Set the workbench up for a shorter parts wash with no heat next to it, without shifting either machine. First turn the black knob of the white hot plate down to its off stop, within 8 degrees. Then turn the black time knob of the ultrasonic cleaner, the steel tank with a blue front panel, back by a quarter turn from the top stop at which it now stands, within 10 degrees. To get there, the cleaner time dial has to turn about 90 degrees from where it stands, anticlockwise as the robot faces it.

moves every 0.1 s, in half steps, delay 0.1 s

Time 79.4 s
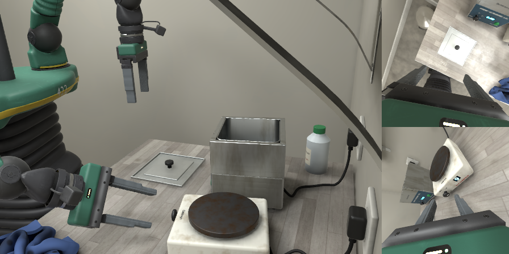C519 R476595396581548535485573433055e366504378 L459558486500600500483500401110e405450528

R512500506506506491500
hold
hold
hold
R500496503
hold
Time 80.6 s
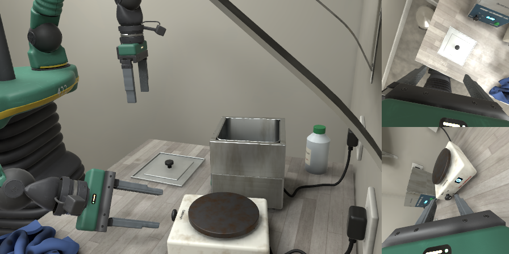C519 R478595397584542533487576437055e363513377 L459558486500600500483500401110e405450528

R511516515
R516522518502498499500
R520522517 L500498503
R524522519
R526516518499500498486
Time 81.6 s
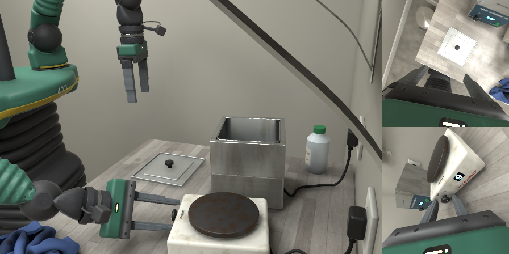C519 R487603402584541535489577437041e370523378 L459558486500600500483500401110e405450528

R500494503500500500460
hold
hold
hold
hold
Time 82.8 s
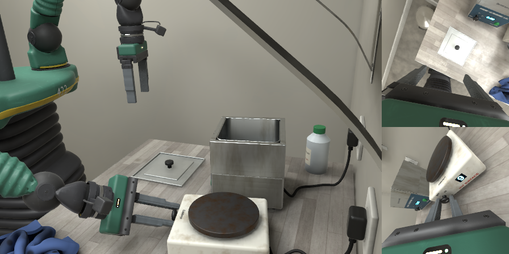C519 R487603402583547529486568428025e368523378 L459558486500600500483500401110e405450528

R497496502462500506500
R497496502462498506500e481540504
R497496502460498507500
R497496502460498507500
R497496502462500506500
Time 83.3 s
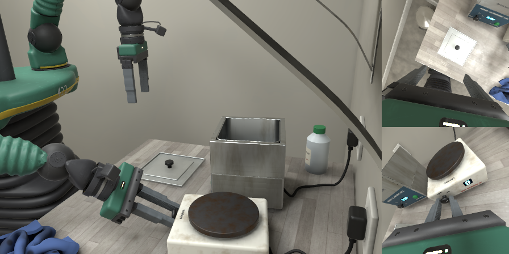C519 R487604402580560510483538409025e362533378 L459559486500600500483500401110e405451528

R497496502462500506500
R497496502462498508500e525504504
R498496501462498508500
R498496501460498507500
R498496501460498507500
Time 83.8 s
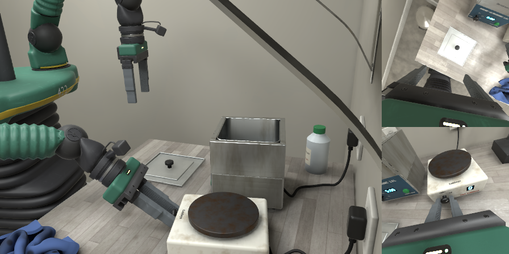C519 R487604401575565488481503402025e367536380 L459559486500600500483500401110e405451528

R498496501460498507500e541496509
R498496501460498507500
R498496501462500508500
R500496503462500508500e551498515
R500496503462500508500
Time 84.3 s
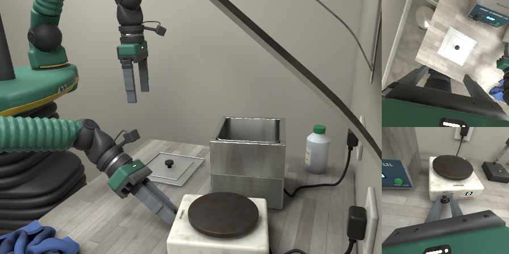C519 R486604400571561465482467407025e378535382 L459558486500600500483500401110e405450528

R500494503460498507500
R500494503460498507500e549502523
R500496503462498508500
R500496503465498506500
R500494503474498504500
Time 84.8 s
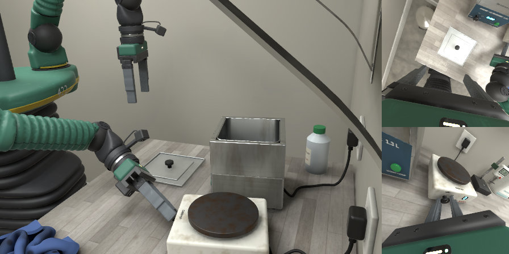C519 R486603400567550445485436424025e391535388 L459558486500600500483500401110e405451528

R500494503482500503500
hold
hold
hold
R500496503500498500530
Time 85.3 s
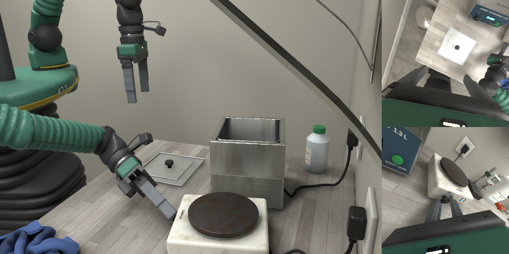C519 R486603400566544438487426434025e396535391 L459558486500600500483500401110e405451528

hold
R498496504
hold
hold
hold
R494500509503500500500 L504496509500498500500
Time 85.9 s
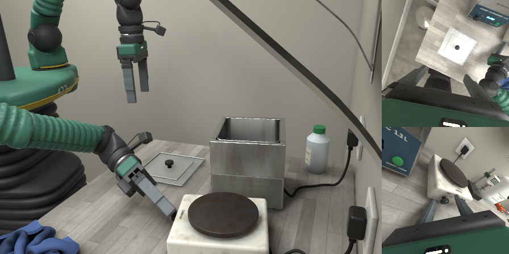C519 R486602400566543439487426434055e396535391 L459558486500600500483500401110e405451528

R487494517512500499500e484506492 L513492525500494500500
R477488529522500496500 L525486544500486500500
R472480540530502493500 L536480563500480500500
R474476549534502492500 L540476575500478500500
R479478553537500493500e464506484 L542478581499478498500
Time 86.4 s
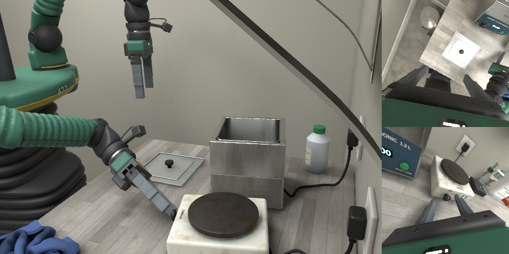C519 R483601405567549445485436425055e391535388 L464556494500600500492500400110e406450531

R486480552536500491500e466512488 L537478582500478500500
R493480552536502491500e474514492 L533478582500476500500
R499482553537502493500e479516495 L530478582500478500500
R503484555536500491500e480518497 L525478581500478500500
R509484556536500491500e483524500 L519482570500482500500
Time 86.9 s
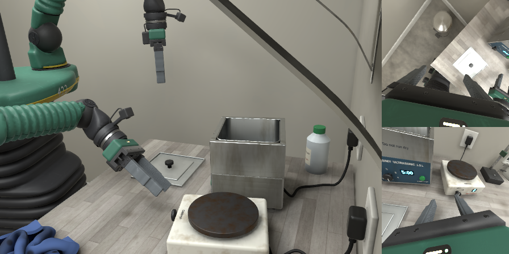C519 R480596418570560462480465408055e384538385 L474551515500600500512500401110e407449538

R512486553536500491500 L512488551502488499500
R518488551536500491500 L506492528502492499500
R519490550536500491500 L501494512
R524492549538500492500e491532511
R525492548538500492500e489538513
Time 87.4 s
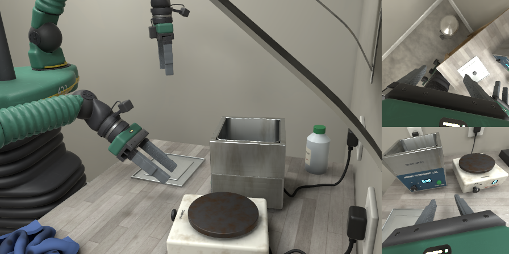C519 R484594432575564482478498402055e381544386 L478549526500600500523500403110e407448541

R529494546536500491500
R530496545536502491500
R531496542536502491500
R531498539536500491500e491538519
R532500536537500490500e491542521
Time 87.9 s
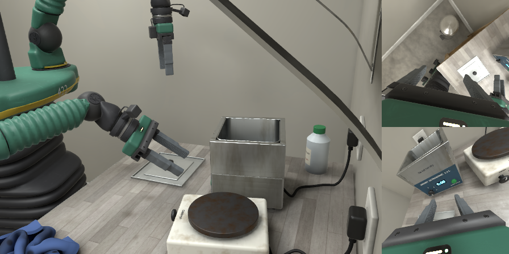C519 R492593444579561502478532408055e380552390 L478548526500600500523500403110e407448541

R534502532537500490500e491540521
R533504528536500491500
R532504524533500491500
R526504518528500492500
R515504511521500495500
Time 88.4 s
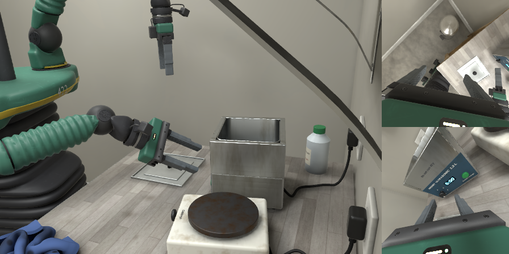C519 R501594451584551520481562424055e378562395 L478548526500600500523500403110e407448541

R506502505512500496500
R501498504
hold
R500496503500500500500
hold
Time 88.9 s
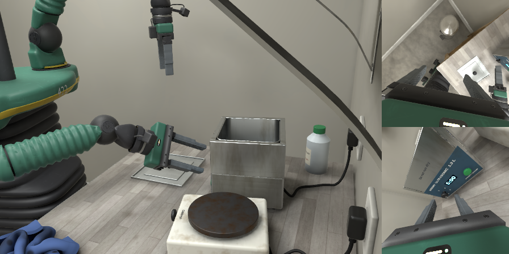C519 R503595453585546525483570430055e378564397 L478548526500600500523500403110e407448541

hold
hold
R496496501 L497496502
L495496504
hold
L498496504
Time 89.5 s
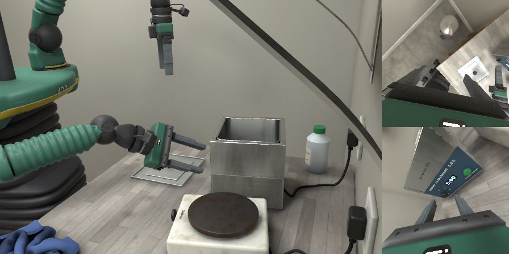C519 R503595453585546525483570431055e377564397 L477548526500600500523500403110e407448541

hold
hold
R512504506
R525510511500502500500e524510519
R533514515e532512526
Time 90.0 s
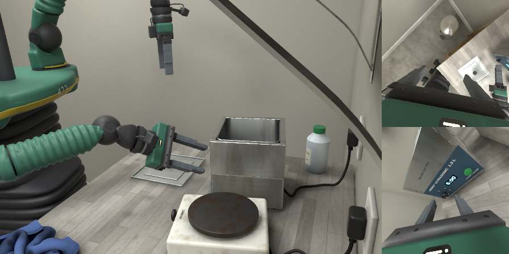C519 R505596453585546525483570431055e378564397 L477548526500600500523500403110e407448541

R536516516500502500486e533508525
R528512512e527504517
R518506507e517504513
hold
hold
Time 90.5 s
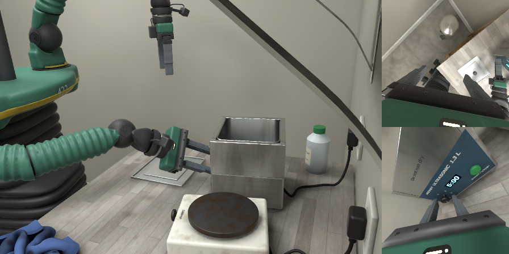C519 R513600456585546524482570431041e385566402 L477548526500600500523500403110e407448541

hold
R498498501500500500460
hold
hold
hold
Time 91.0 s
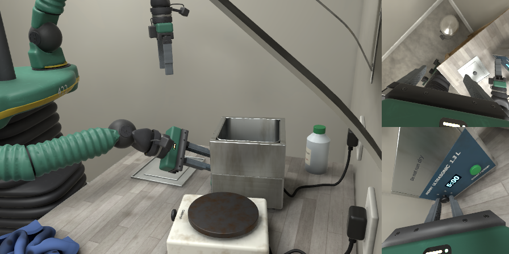C519 R513600456585546524482570431026e385566402 L477548526500600500523500403110e407448541

hold
hold
R498496501491500501500
R498496501482500503500
R497496500472500506500
R497496500466500508500
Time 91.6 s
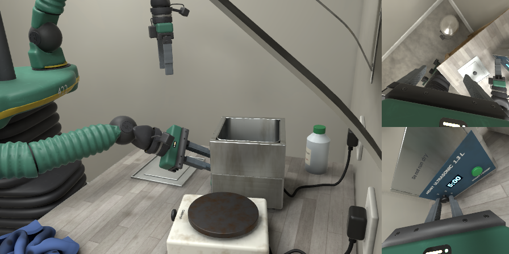C519 R513600456584550520480564425026e387565402 L477548526500600500523500403110e407448541

R497496500463500510500e542472504
R497496500463500510500
R497496500463500510500
R497496500462500508500
R497496500462500508500e545472521
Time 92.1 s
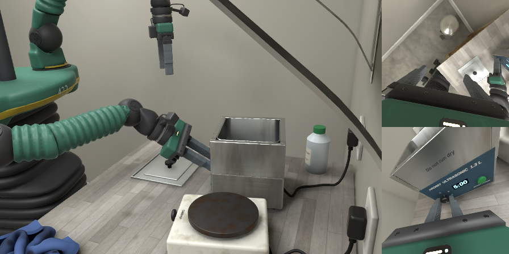C519 R512600455579561501476533409026e398557403 L477548526500600500523500403110e407448541

R499496498462500508500
R499496498463500510500
R499496498463500510500
R499496498462500508500e542480536
R499496498462500508500
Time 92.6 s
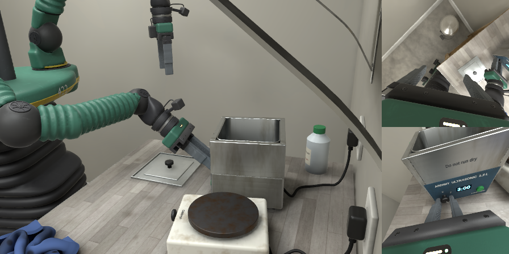C519 R512601454574564479475497403026e410549409 L477548526500600500523500403110e407448541

R499496498462500508500
R499496498463500510500
R499496498463500510500
R499496498462500508500
R499496498462500508500e526494553
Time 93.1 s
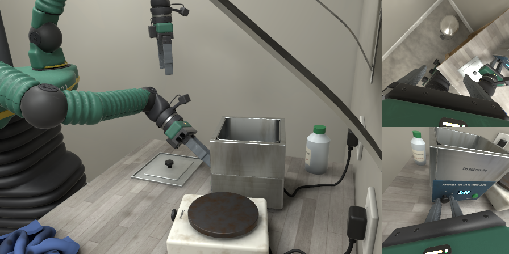C519 R512600454568560457477462410026e420543420 L477548526500600500523500403110e407448541

R499496498462500508500
R499496498464500509500
R499496498466500508500
R497496500475500506500
R498496501482500503500
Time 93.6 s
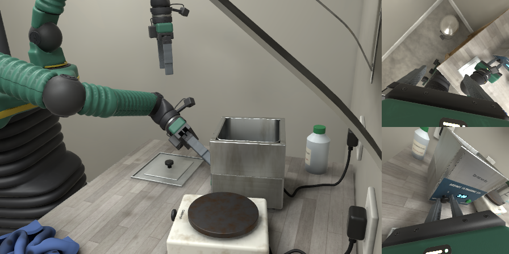C519 R512600453564548439481434428026e426541433 L477548526500600500523500403110e407448541

R498496501
hold
hold
R498496501500500500520
hold
hold
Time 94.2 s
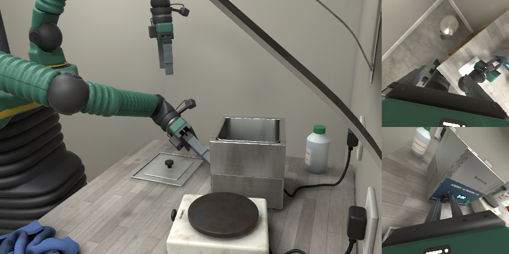C519 R512600453563545437482430431026e427541437 L477548526500600500523500403110e407448541

hold
hold
hold
R491492504500500500509
R482484516
R468472528e501498502
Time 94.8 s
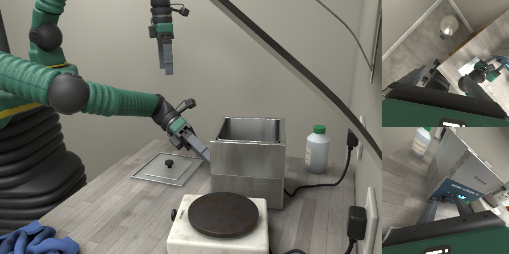C519 R512600454563545437482430431055e427541437 L477548526500600500523500403110e407448541

R457458539e504496505
R450446544
R452436543
R454432539
R456428535
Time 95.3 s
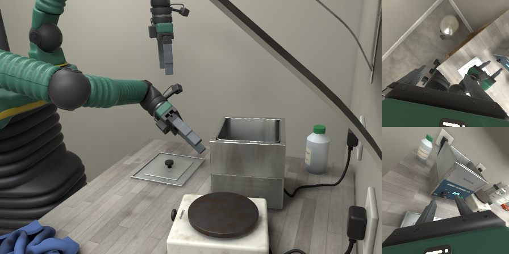C519 R501589463563546438482430431055e428537437 L477548526500600500523500403110e407448541

R459428532e515440514
R461428528e519404523
R466438525e516400528
R474456519e509430526
R484476509e502462516 Le506498498
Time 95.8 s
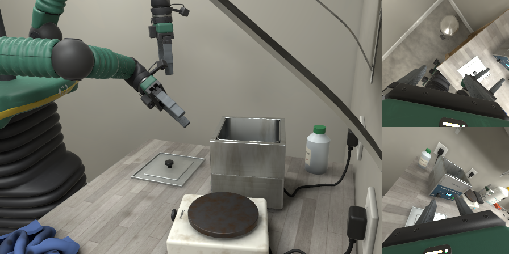C519 R491572472564545437482430431055e432520441 L477548526500600500523500403110e407448541

R492490503
hold
hold
hold
hold
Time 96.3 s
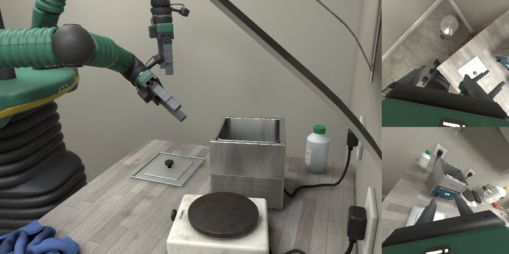C519 R490569473563545437482430431055e432515443 L477548526500600500523500403110e407447541

hold
R498496497
R496498495
R498498497
hold
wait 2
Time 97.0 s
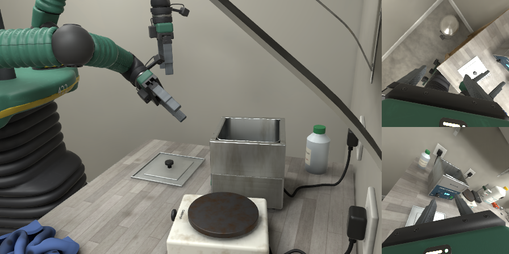C519 R490569473563545437482430431055e432515443 L477548526500600500523500403110e407447541

hold
hold
hold
hold
hold
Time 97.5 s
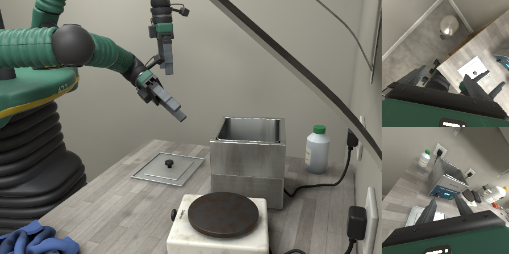C519 R490569473563545437482430431055e432515443 L477548526500600500523500403110e407447541

done
